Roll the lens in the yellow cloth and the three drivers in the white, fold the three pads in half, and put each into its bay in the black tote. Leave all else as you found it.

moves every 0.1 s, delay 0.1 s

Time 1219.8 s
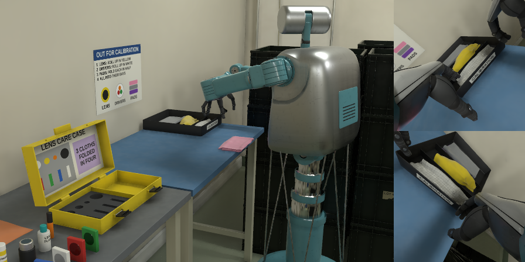C515 R546634873530594485415534540037t515520624i521572625m504571625e618583842 L525631824506599508580500439094t515508624i521400626m504397626e519582734

Rt500502500i500499500m501500500 L501500500
Rt500503500i500499500m500499500
Rt500506499i500497500m500498500
Rt500501500i500501500m500501500 B501500500
Rt500499500m500501500 B509502502
B523506505
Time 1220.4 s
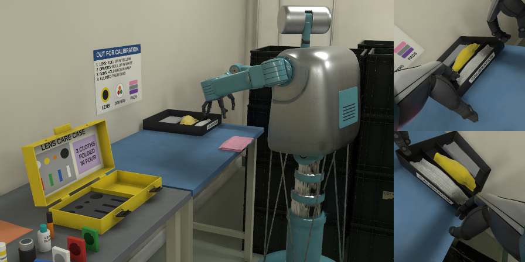C515 R546634873531594486415534540030t515525624i521569625m504570625e617582842 L525631824507599508580500439096t516510624i521399626m504396626e519582735

B538510508
B546512510
B546512510
B538510508
B525507505
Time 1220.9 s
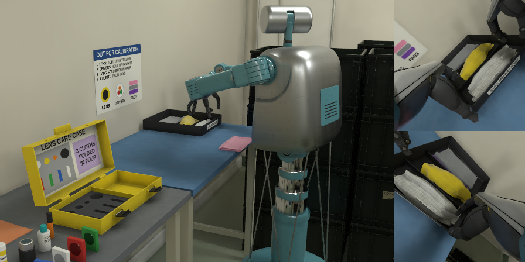C515 R523635880532594486414534538034t515523624i521571625m504571625e596583851 L503632830506599508581500442096t516510624i521399626m504396626e500582740

hold
hold
hold
hold
hold
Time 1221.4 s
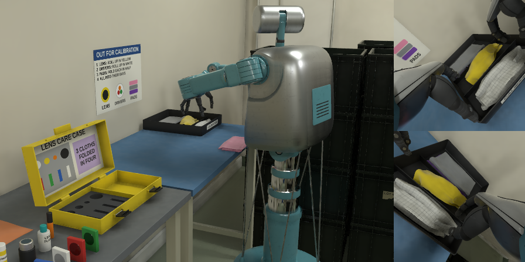C515 R517634881531594487414534537034t515523624i521571625m504571625e589582853 L497631832506599509582500443096t516510624i521399626m504396626e494582742

R499500500
hold
hold
hold
R501502500i500501500
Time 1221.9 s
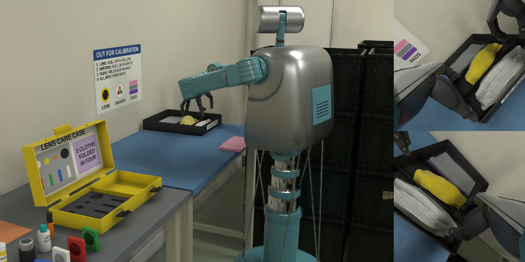C515 R516634881532594487414534537034t515523624i521571625m504571625e589582853 L497631832506599509582500443096t516510624i521399626m504396626e494582742

R502504499500500499500t500504500i500498500m500499500
R503507499t500501500i500499500m500498500
R503508499499500499500t500501500m500499500
R504508499499500498500t500505499i500497499m500498499
R503508499499500498500t500503500i500496500m500496500
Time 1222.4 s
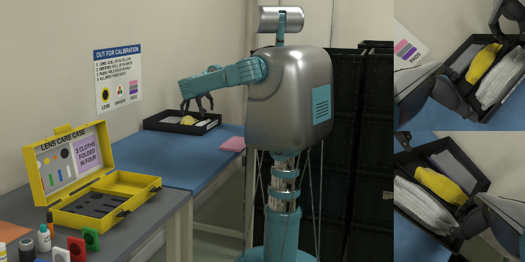C515 R517637881533593486414536537031t515524624i521570625m504570625e589584853 L497631832506599509582500443096t516510624i521399626m504396626e494582742

R503509499
R503510499499500499500t500501501i500497501m500497501
R503509500t500501500i500501500m500501500
R502508499500500499500t500506499i500497499m500498499
R502508499500500499500t500501500i500499500m500499500
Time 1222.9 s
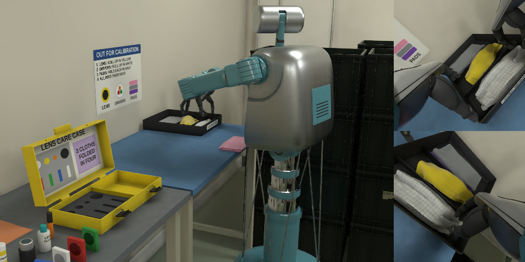C515 R519642881535592485415538536023t515528624i521566625m504566625e589585852 L497631832506599509582500443096t516510624i521399626m504396626e494582742

R501508499t500503500i500496500m500498500
R501507500500500499500t500499501i500500501
R501507500t500501500i500499500
R500507500t500499500
R500507500499500499500
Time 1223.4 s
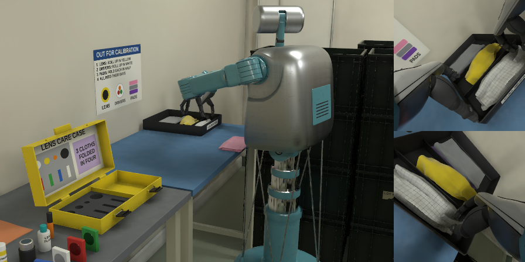C515 R520646880537592485416540536019t515531624i521564625m504564625e588586851 L497631832506599509582500443096t516510624i521399626m504396626e494582742

R501505500
R501504499
R502504499
R502504500
R502503500
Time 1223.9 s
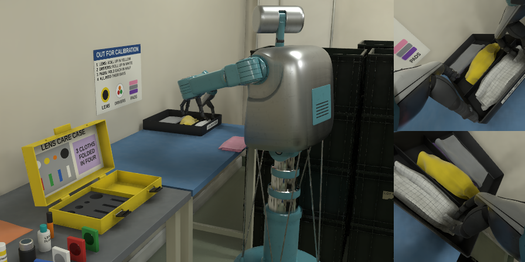C515 R520649880538591484416541536019t515530624i521563625m504564625e587587850 L497631832506599509582500443096t516510624i521399626m504396626e494582742

R502502499
R502501499
R502501499
hold
hold
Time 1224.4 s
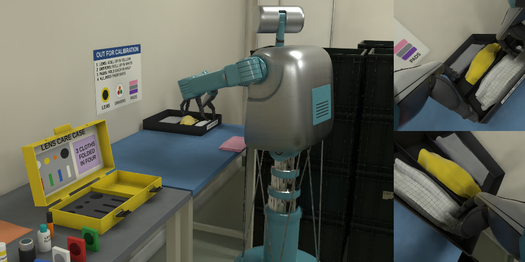C515 R521650880538591484416541536019t515530624i521563625m504564625e589588851 L497631832506599509582500443096t516510624i521399626m504396626e494582742

hold
R500501500
R500502500501500501500
R500503499t500504500i500498500m500499500
R501503500500500501500t500501500i500499500m500498500
R502502500500500502500t500503500i500498500m500499500
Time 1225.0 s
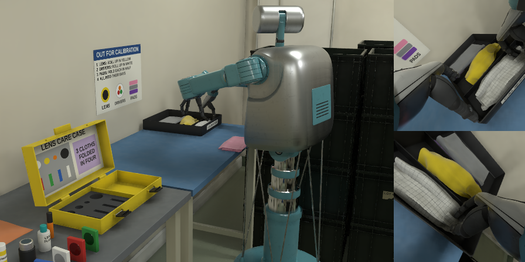C515 R521651879537592485416540536017t515532624i521563625m504564625e590589851 L497631832506599509582500443096t516510624i521399626m504396626e494582742

R502501499501500502500t500506499i500496499m500498500
R502500499501500502500t500507498i500495499
R502501499501500502500m500498499
R502501499501500502500t500497501i500502501m500501501
R502500499501500502500t500500501i500501500m500499500
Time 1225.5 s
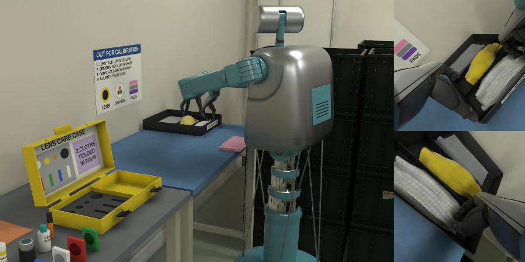C515 R522651879533593486414536537006t516538623i521558624m504561624e594591852 L497631832506599509582500443096t516510624i521399626m504396626e494582742

R502500500501500502500t500496502i500501501m500499501
R501501500500500502500t500499500m500499500
R500500500500500502500t500504499i500497500m500498500
R500499500501500502500t500505500i500496500m500495500
Rt500503501i500495500
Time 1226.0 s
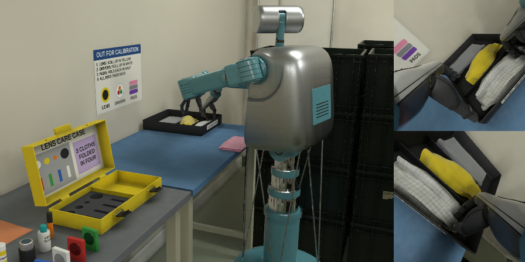C515 R523651879530595487413532537007t515537624i521558625m504560625e597593853 L497631832506599509582500443096t516510624i521399626m504396626e494582742

R500500500500500501500t500502501i500496500m500495500
R500500500t500504500i500495500m500495500
Rt500506500i500495500m500495500
Rt500506500i500494499m500495500
Rt500507499i500493498m500495500
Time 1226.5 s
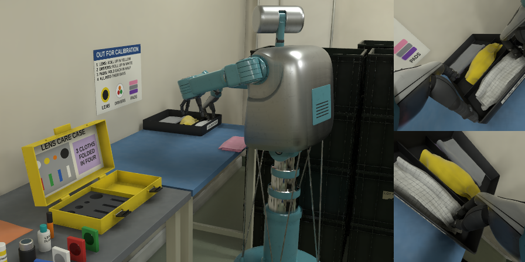C515 R523651879528595488412531537000t515540625i521554627m504552626e598593854 L497631832506599509582500443096t516510624i521399626m504396626e494582742

Rt500505498i500494498m500499499
Rt501509496i499491497m500498498
Rt501514495i498489496m500497498
Ri498489496
hold
hold
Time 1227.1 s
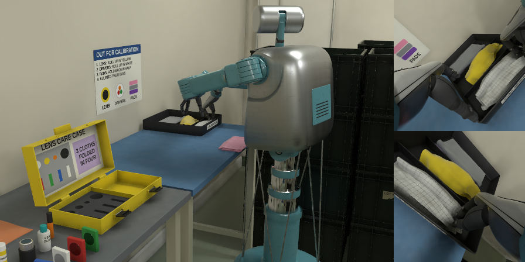C515 R523651879528595488412531537000t514542625i521551626m504548625e598593854 L497631832506599509582500443096t516510624i521399626m504396626e494582742

hold
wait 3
R500498500
R500497500
R499495500
R499494500500500499500
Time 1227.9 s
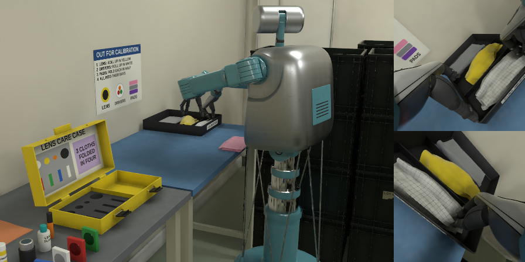C515 R523651879529595488413531537000t513543625i521550626m504549625e598593854 L497631832506599509582500443096t516510624i521399626m504396626e494582742

R499493499
R499493499
R500493500
R499493500499500499500
R499493500
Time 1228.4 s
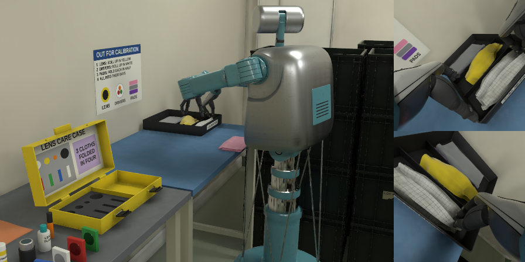C515 R522647879529595488413532537000t513543625i521550626m504549625e598592854 L497631832506599509582500443096t516510624i521399626m504396626e494582742

R498493499
R498493499500500499500
R498493499
R499494499
R499496500
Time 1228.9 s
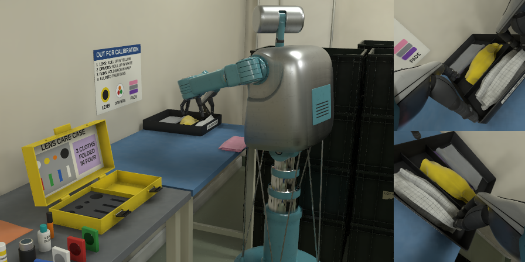C515 R521643878531594487413534537000t513543625i521550626m504549625e596590854 L497631832506599509582500443096t516510624i521399626m504396626e494582742

R499498500
hold
R500500500
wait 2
R500499500 L502500501
R500498500 L503500503t500501500i500497499
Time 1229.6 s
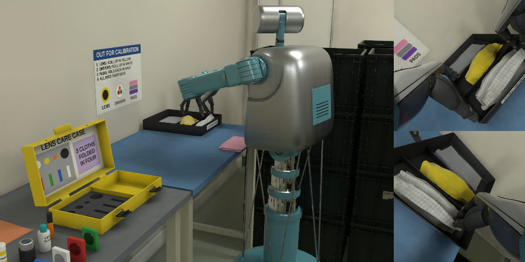C515 R521642878531594487413534537000t513543625i521550626m504549625e596589855 L497631832506599509582500443096t516510624i521399626m504396626e494582742

R501497500 L505501504500501500500
R501497500 L506501505501502500500m500499500
R501497499 L506501506i500497499
R500496499 L507501506501501499500
R500496500 L508501506
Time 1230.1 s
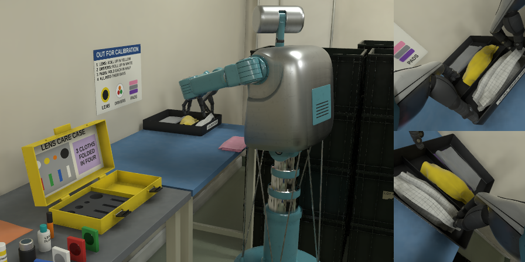C515 R521641878531594487413534537000t513543625i521550626m504549625e596589855 L499632834506599509581500441096t516511624i521398625m504395626e496583744

R500496500 L508501507500502500500t500501500
R501496499 L507501507500502500500
R501495499 L507502507501502500500m500499500
R501496500 L508501507
R500496500 L507501506501501499500
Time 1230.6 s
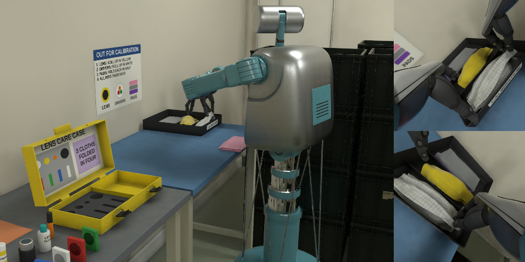C515 R522638878531594487413534537000t513543625i521550626m504549625e597588855 L504632838508599510579500439096t516512623i521396625m504395626e498583747

R500497500 L506501505
R500497499 L505501504500501500500i500498500
R501498499500500499500 L504500504500501500500i500498499
R501498500 L503500503
Lt500501500
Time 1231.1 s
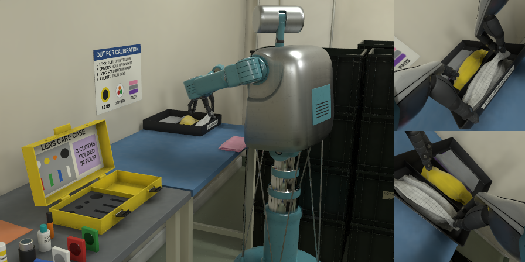C515 R522637878531594487414534537000t513543625i521550626m504549625e597588856 L507633840509599510578500437096t516512623i521395624m504394626e501584749

hold
hold
hold
L502502504501501500500
L505503507501503500500
L508505510501503499500
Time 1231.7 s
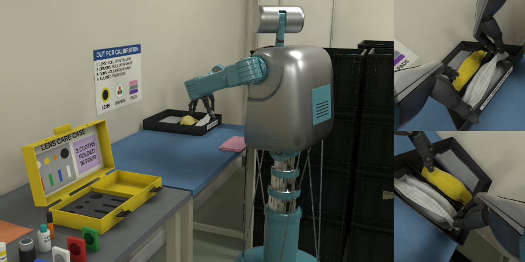C515 R522636878532594487414534537000t513543625i521550626m504549625e597588856 L508633842509599511577500437096t516512623i521394624m504394626e501584749

L508506511501503499500
L508506512501503499500
L509506512501504499500
L508507512501504499500
L507508511501503500500e509499508
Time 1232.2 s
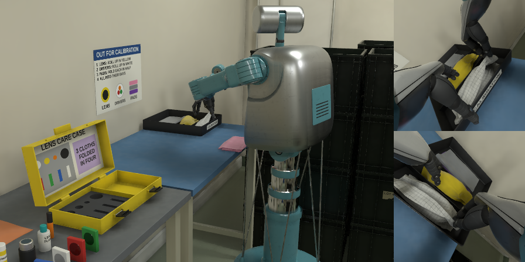C515 R522636878532594487414534537000t513543625i521550626m504549625e597588856 L512637848512599512573500432096t516512623i521394624m504394626e506585753

L506507508501502500500
L505506506
L504508504500501500500
L503509503500502500500
L502509502
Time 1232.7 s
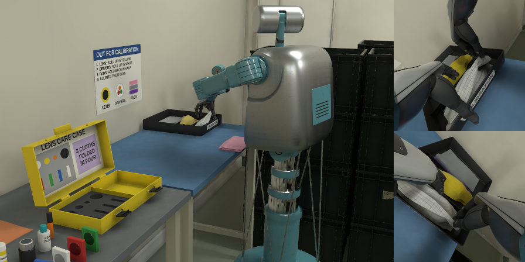C515 R522636878532594487414534537000t513543625i521550626m504549625e597588856 L515641851512599512571500429096t516512623i521394624m504394626e510586756

L502509502
L502509502
L502509502
L502508501
L502506499500501500500
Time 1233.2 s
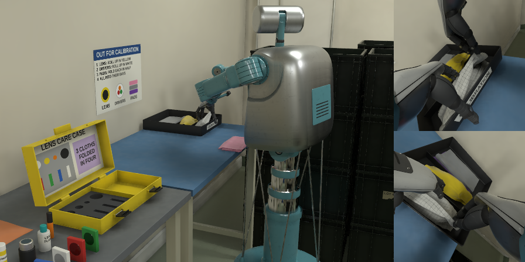C515 R522636878532594487414534537000t513543625i521550626m504549625e597588856 L516646853512599512570500428096t516512623i521394624m504394626e513588757

L503504499
L503504499
L504503498
L505502498501500501500
R501501499 L505502498
